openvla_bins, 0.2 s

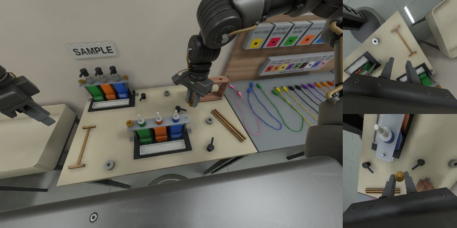R 88 -50 486, -2 66 75, -66 -57 49, 24. L -369 9 336, 0 58 81, -76 -53 38, 33. Base. Camera 1315, 0 -58 -81

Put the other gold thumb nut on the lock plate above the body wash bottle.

120 136 110 115 80 75 50 128 128 128 128 128 128 76 128 128 128
